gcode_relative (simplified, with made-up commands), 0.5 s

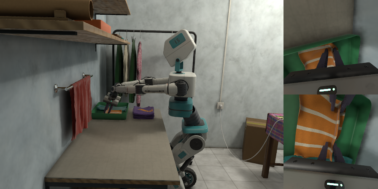R 719 -143 750, 33 15 -93, 92 16 35, 22. L 698 -1 754, 37 -6 -93, 92 16 36, 22. Base. Camera 64 1847 1349, 16 -97 -20, -99 -17 3

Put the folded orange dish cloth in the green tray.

T1 G91 G1 X3.6 Y1.1 Z0.1 A0.2 B-0.9 C0.0 S22.5
T2 G91 G1 X2.7 Y0.4 Z-3.7 A0.1 B-0.9 C0.0 S22.4
